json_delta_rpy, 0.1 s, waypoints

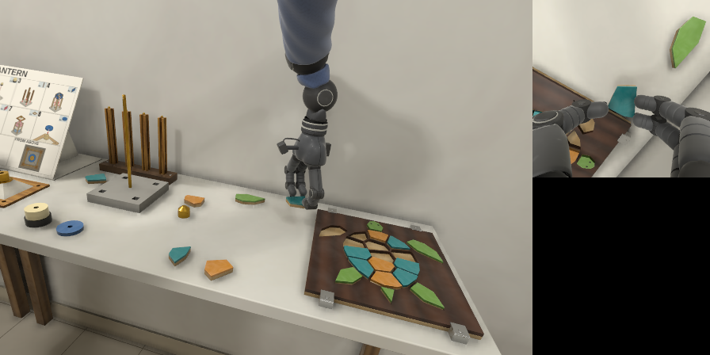R 589 -906 59, -1 0 -100, 98 18 -1, 36, tips 0 -31 159, 15 28 160, -15 29 160. Base. Camera -91 -711 409, 91 -13 -39, -9 -99 11

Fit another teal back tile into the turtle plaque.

{"arm": {"position": {"x": -14.1, "y": -12.8, "z": 1.0}, "rotation": {"roll": 0.1, "pitch": 0.0, "yaw": 21.0}, "grip": 0.14, "thumb": {"thumb_x": 0.0, "thumb_y": 3.6, "thumb_z": -1.3}, "index": {"index_x": 0.0, "index_y": -3.1, "index_z": -1.0}, "middle": {"middle_x": 0.0, "middle_y": -2.1, "middle_z": -0.7}}, "base": {"forward": 0.1, "left": -0.1, "turn_left": 0.0}}
